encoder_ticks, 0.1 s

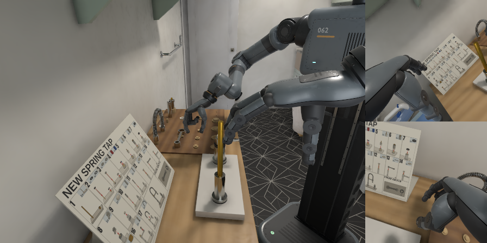R joints 0 61 -30 121 12 -62 108, 535 -295 152, 28 34 -90, 71 -70 -4, 23, tips 17 19 123, 26 73 125, 6 44 75, -13 40 67. L joints 58 50 -28 77 91 -67 -29, 717 188 387, 15 -21 -97, -55 79 -26, 96, tips 17 13 122, 29 -106 123, 6 -107 125, -18 -107 121. Torso joints 777. Base. Camera 983 374 570, -46 -78 -42, -85 53 -6
2044,2747,1710,3430,2181,1344,3275,23,17,19,123,26,73,125,6,44,75,-13,40,67,2704,2614,1732,2929,3085,1282,1715,96,17,13,122,29,-106,123,6,-107,125,-18,-107,121,777,0,0,2048

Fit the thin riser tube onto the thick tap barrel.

1964,2790,1777,3441,2189,1357,3311,23,17,19,123,26,74,125,6,44,75,-13,40,67,2704,2614,1732,2929,3084,1283,1715,96,17,13,122,29,-106,123,6,-107,125,-18,-107,121,777,0,0,2048
